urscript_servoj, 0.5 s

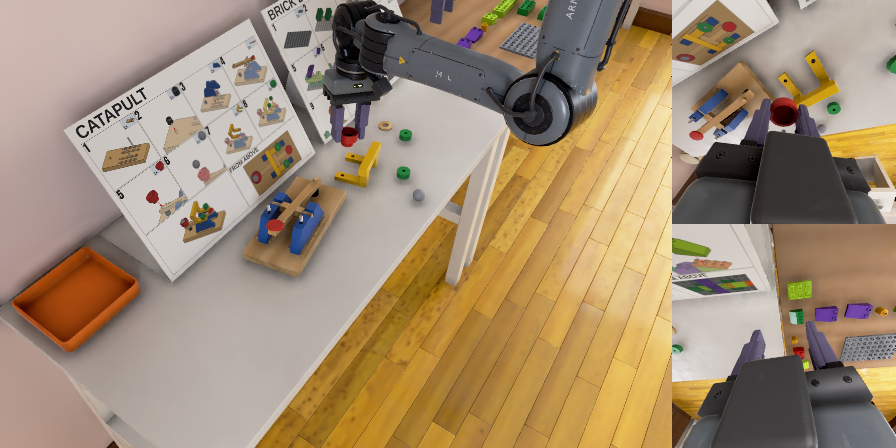R joints -9 -1 7 104 -3 -95 -4, 380 -282 138, 0 0 -100, 0 -100 0, 60. L joints -8 9 -13 101 -16 -94 -10, 365 219 116, -2 15 -99, -64 -76 -11, 37. Torso joints 563. Base. Camera -33 975 782, 33 -59 -73, -87 -49 1
servoj([-0.1527, -0.0230, 0.1189, 1.8121, -0.0552, -1.6572, -0.0662]) # right
rq_move(92) # right
servoj([-0.1357, 0.1601, -0.2275, 1.7595, -0.2759, -1.6450, -0.1767]) # left
rq_move(154) # left
set_torso([0.563])
set_base([0.000, 0.000, 0.0000])

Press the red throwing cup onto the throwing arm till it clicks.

servoj([-0.1527, -0.0220, 0.1190, 1.8123, -0.0552, -1.6578, -0.0660]) # right
servoj([-0.0966, 0.2043, -0.0938, 1.6596, -0.3074, -1.5844, -0.2788]) # left
rq_move(180) # left
